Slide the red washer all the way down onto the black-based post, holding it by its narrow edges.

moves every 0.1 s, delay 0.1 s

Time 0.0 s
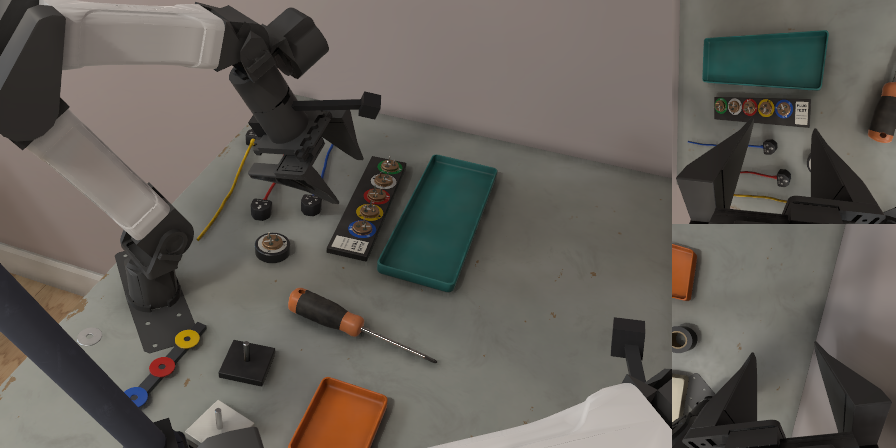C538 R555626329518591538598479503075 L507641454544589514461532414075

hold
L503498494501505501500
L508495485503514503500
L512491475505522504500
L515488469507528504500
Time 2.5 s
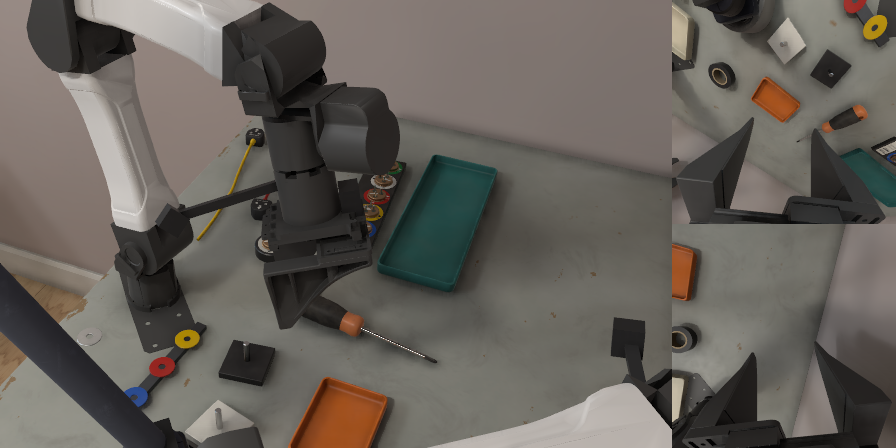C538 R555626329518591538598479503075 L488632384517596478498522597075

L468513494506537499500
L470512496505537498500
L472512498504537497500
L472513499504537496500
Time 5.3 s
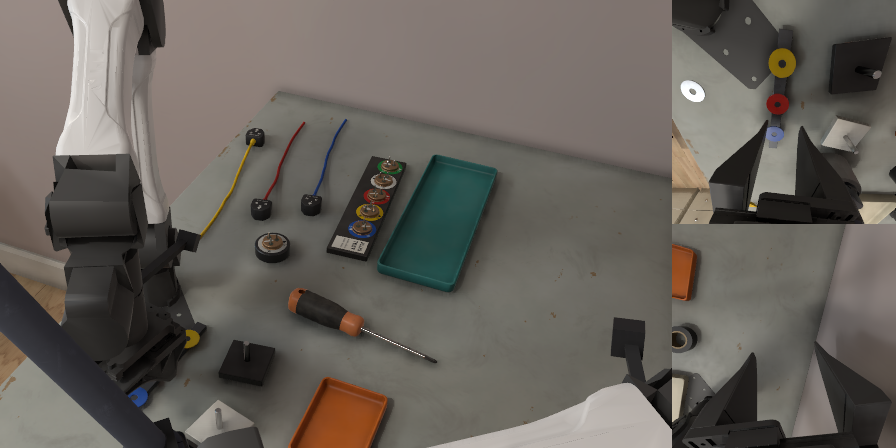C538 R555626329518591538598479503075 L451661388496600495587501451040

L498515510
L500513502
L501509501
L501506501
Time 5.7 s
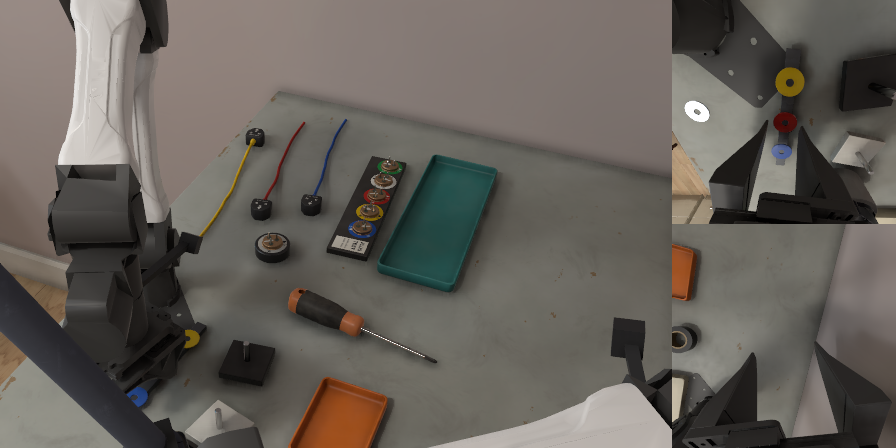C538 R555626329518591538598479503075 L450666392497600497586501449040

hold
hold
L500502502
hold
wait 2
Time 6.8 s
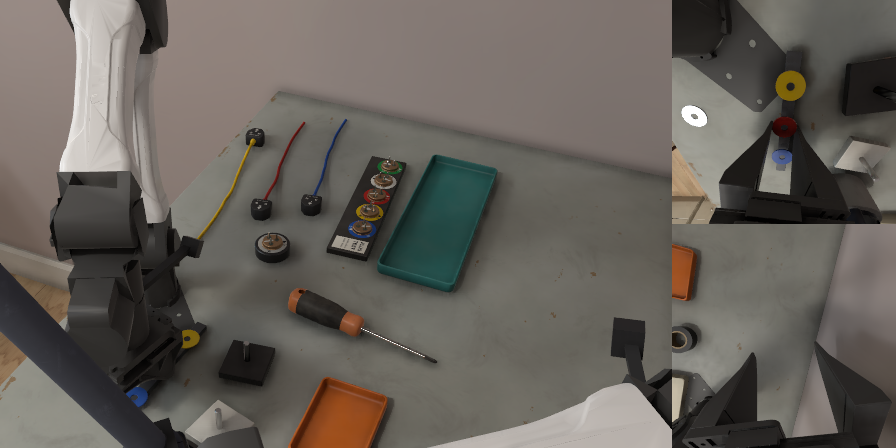C538 R555626329518591538598479503075 L450667393496600497586502449029

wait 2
L502490501500500501490
L506479499499500502500
L516472498497500506500
L525472498494500509500
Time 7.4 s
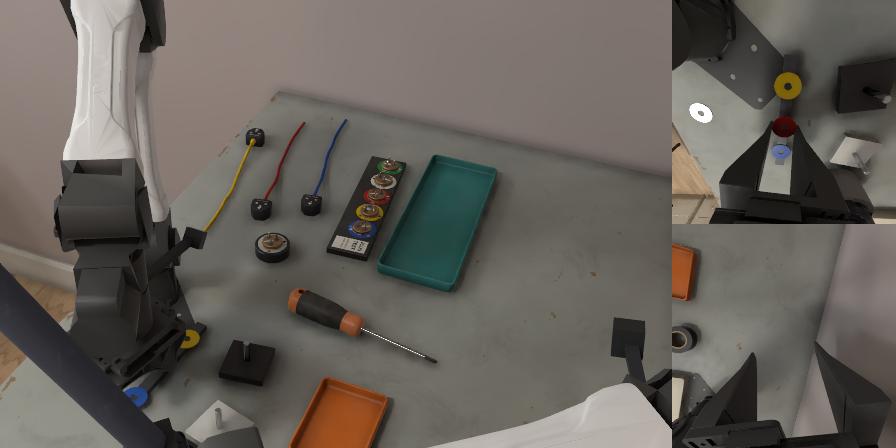C538 R555626329518591538598479503075 L452663394494600498586504449029

L534475502490499510500
L538479504487498510500
L539485507485497508500
L536490509484498504500
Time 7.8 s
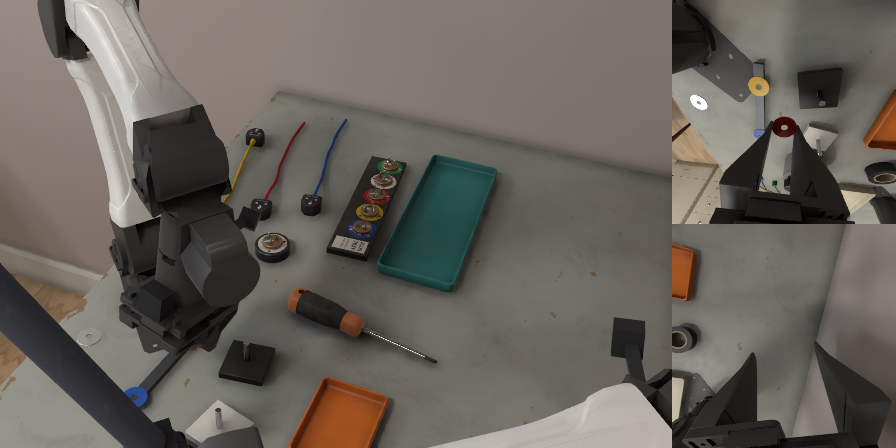C538 R555626329518591538598479503075 L465655394481597485586509449029

L532495511485498501500
L527498510488498499500
L515503505492498499500
L503507500496499501500
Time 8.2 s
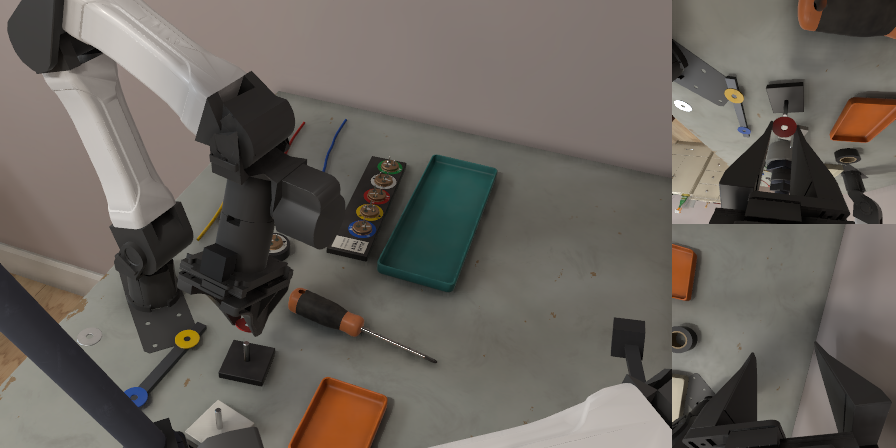C538 R555626329518591538598479503075 L477654397479592468587502451029

L497508497
L496507498500500501500
hold
hold
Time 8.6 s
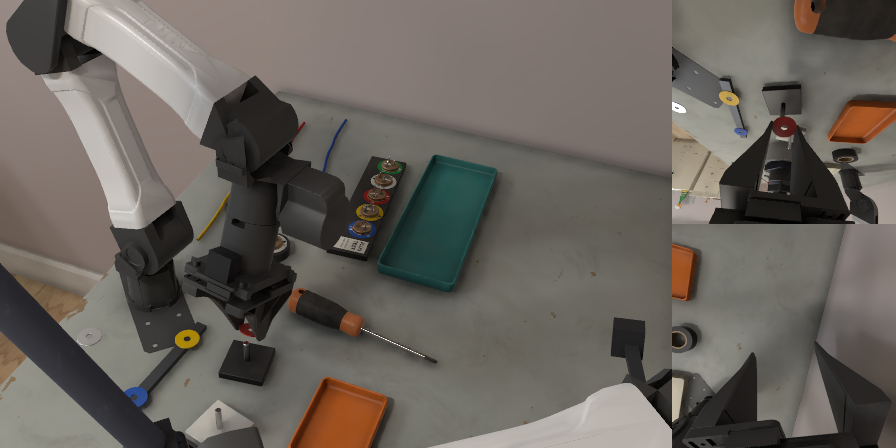C538 R555626329518591538598479503075 L477656397479592466587502451029

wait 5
L498506500502499501500
L497510501503499501500
L496510501
L497507500
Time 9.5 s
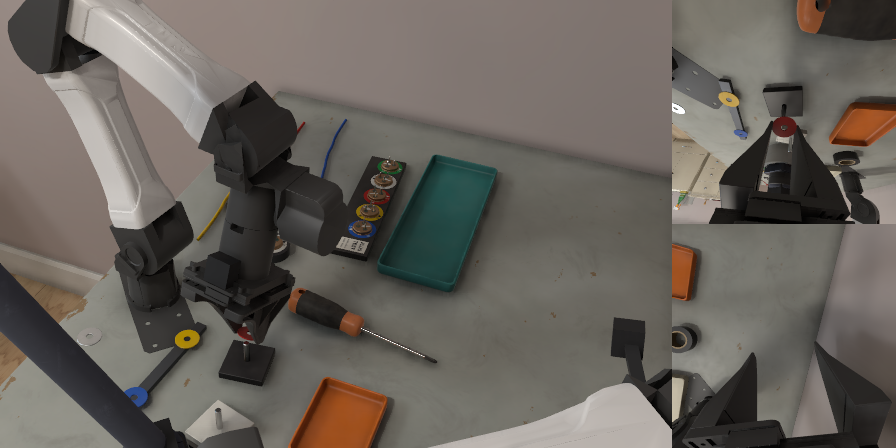C538 R555626329518591538598479503075 L476657397479592467588503452029

L498505499
L498505499
L498504499
L498504499
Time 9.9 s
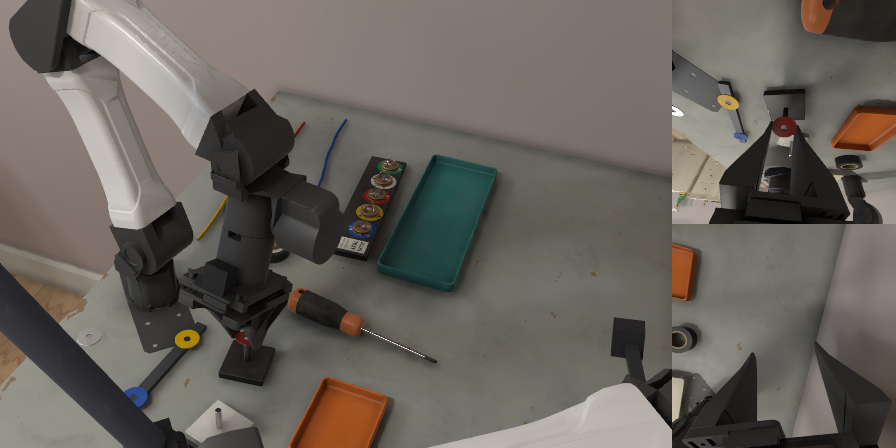C538 R555626329518591538598479503075 L476659396479592468587503452029

L498505499502500499500
L499506500505500498500
L500506500508500496500
L499507501510500495500
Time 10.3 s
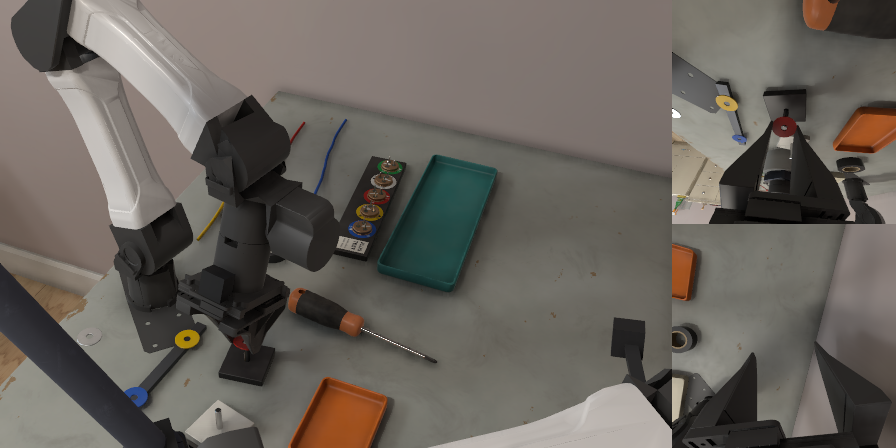C538 R555626329518591538598479503075 L475660396480593470587503452029

hold
L499505502
hold
hold
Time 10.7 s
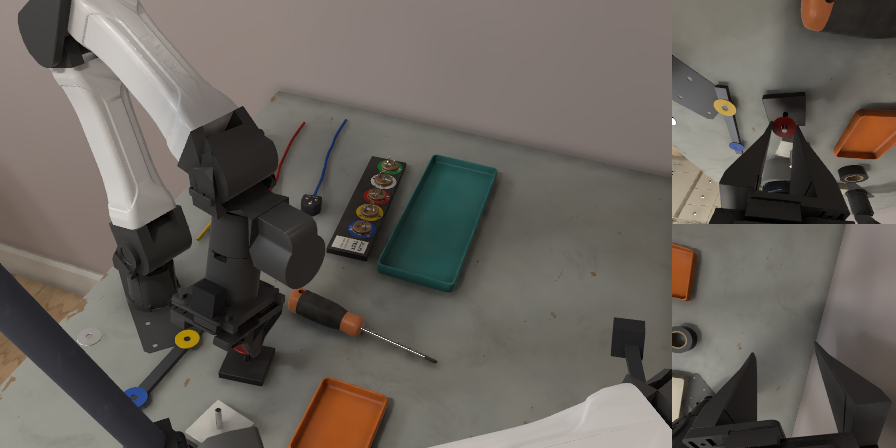C538 R555626329518591538598479503075 L475661396485596477588502452029

L499506501507500497500
L499509501512500494500
L499511501514500493500
L500511502514500493500
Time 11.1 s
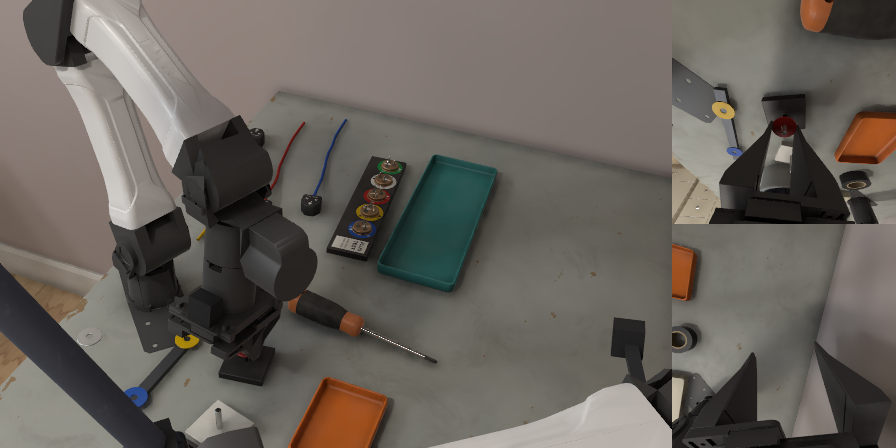C538 R555626329518591538598479503075 L475663396489598484588502452029

L500510502511500495500
L499508502507500497500
L499505501
L499504501502500499500
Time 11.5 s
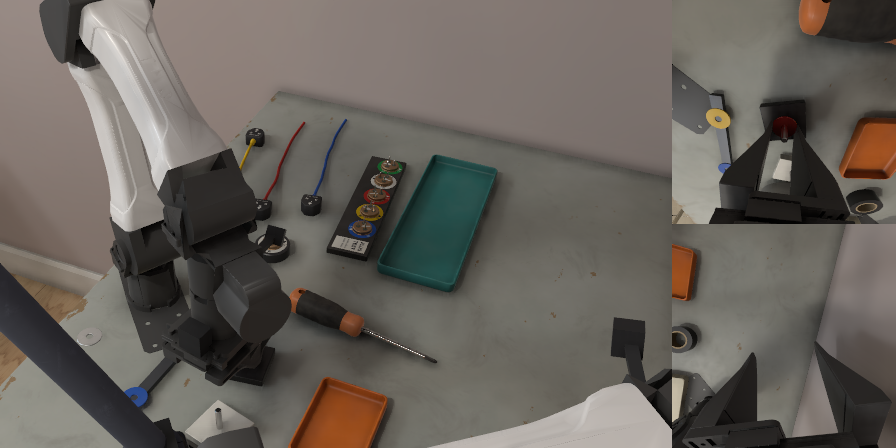C538 R555626329518591538598479503075 L476666396497600497588501452029

hold
hold
L499502501501499500511
hold
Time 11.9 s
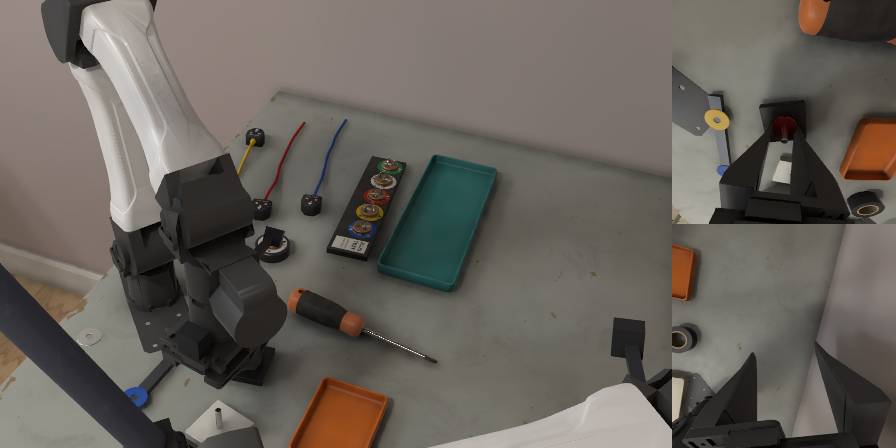C538 R555626329518591538598479503075 L476666396498600498588501452029

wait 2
L500501501
L499492501
L500479502
L503463503500500500500
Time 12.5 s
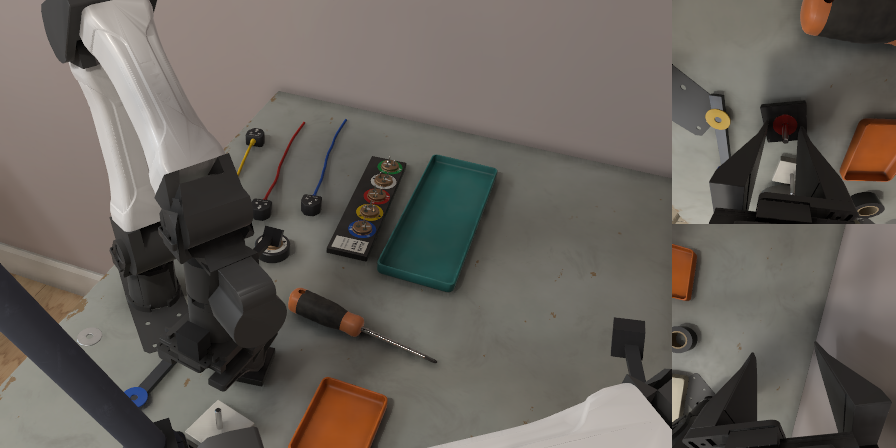C538 R555626329518591538598479503075 L475666396498600499588502452040

L507453504
L508454509
L508462512
L504477510
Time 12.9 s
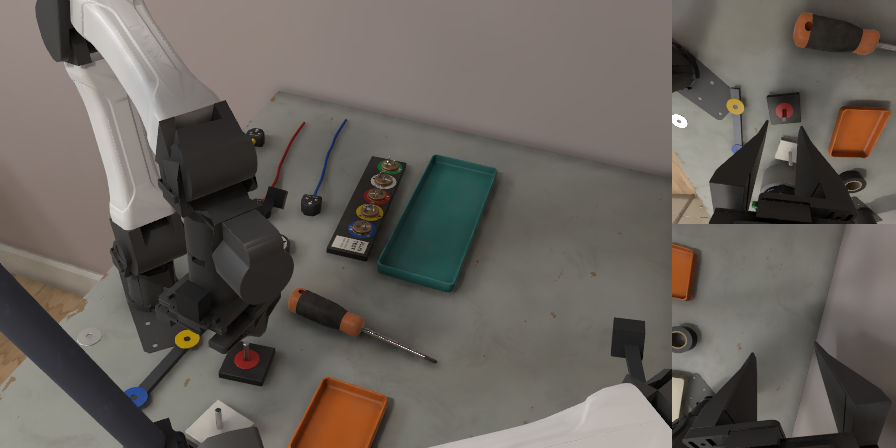C538 R555626329518591538598479503075 L477651398497600499588502452040

hold
hold
hold
hold
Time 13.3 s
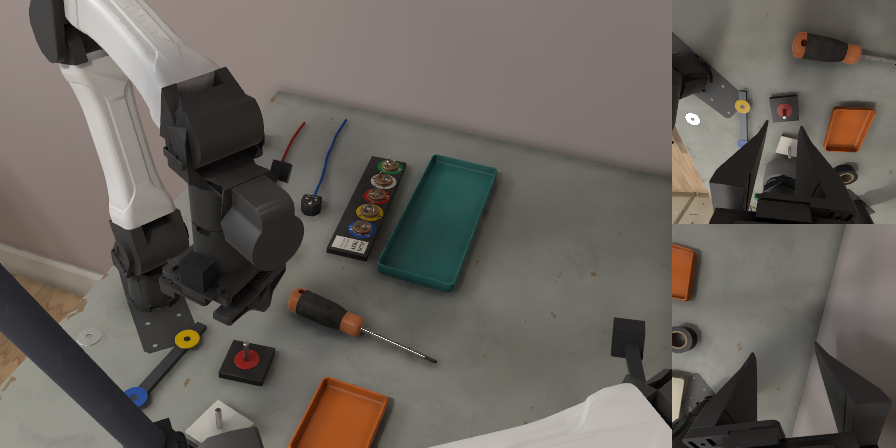C538 R555626329518591538598479503075 L478646401497600500588503452040

hold
hold
hold
hold
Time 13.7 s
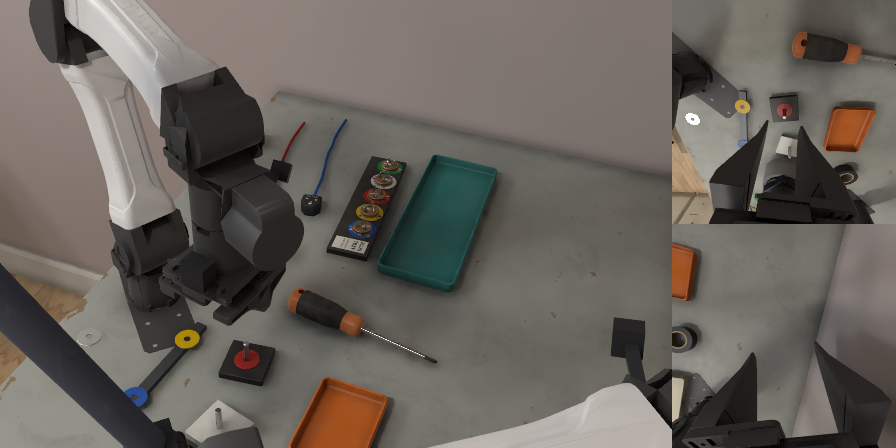C538 R555626329518591538598479503075 L478646401497600500588503453040

hold
hold
hold
hold
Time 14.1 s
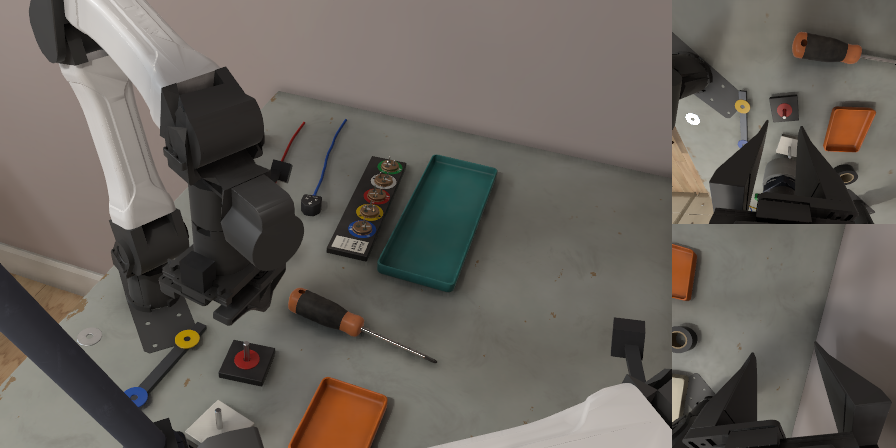C538 R555626329518591538598479503075 L478646401497600500588503453040

done
